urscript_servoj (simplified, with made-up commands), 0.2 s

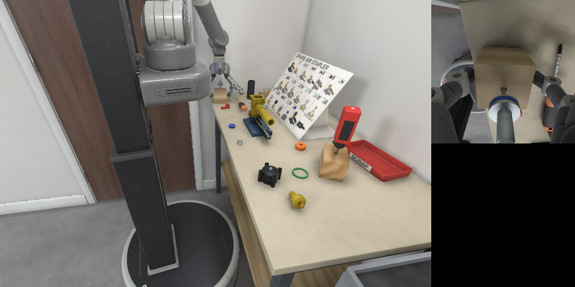R joints -77 52 -24 103 24 37 38, 351 454 869, 3 -1 -100, 96 -26 3, 81, tips 0 -53 176, 30 120 161, 0 51 178, -30 119 162. Torso joints 860. Base. Camera 2 -681 1295, 23 81 -54, 96 -28 -1
servoj([-1.3520, 0.9018, -0.4242, 1.7991, 0.4212, 0.6534, 0.6652])
rq_move(119)
set_thumb([0.000, -0.053, 0.176])
set_index([0.030, 0.120, 0.161])
set_middle([0.000, 0.051, 0.178])
set_ring([-0.030, 0.119, 0.162])
set_torso([0.860])
set_base([0.000, 0.000, 0.0000])

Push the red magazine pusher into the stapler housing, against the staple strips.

rq_move(118)
set_thumb([0.000, -0.054, 0.176])
set_index([0.030, 0.125, 0.157])
set_ring([-0.030, 0.124, 0.158])
